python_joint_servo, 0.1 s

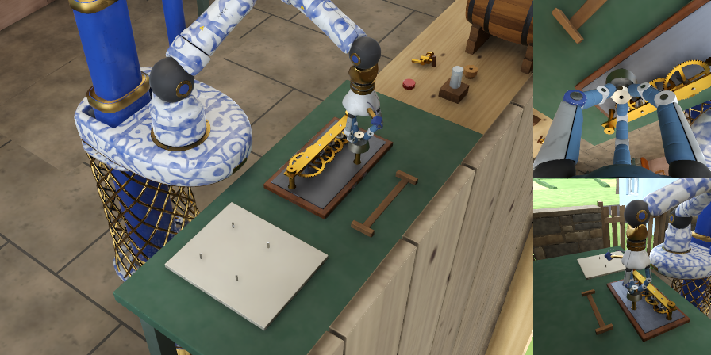R joints -77 52 -69 100 53 67 147, 462 246 937, 0 0 -100, -90 -43 0, 20, tips 0 -19 147, 15 9 147, -15 8 146. Torso joints 533. Base. Camera 1106 -922 2094, -45 55 -70, 80 61 -4
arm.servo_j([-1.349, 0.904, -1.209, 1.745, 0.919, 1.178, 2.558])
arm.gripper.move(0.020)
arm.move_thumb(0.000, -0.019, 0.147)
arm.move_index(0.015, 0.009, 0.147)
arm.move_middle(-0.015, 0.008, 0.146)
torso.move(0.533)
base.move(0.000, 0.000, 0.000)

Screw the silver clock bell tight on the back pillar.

arm.servo_j([-1.347, 0.896, -1.202, 1.745, 0.910, 1.173, 2.521])
arm.gripper.move(0.007)
arm.move_thumb(0.000, -0.019, 0.146)
arm.move_index(0.016, 0.009, 0.147)
arm.move_middle(-0.015, 0.009, 0.146)
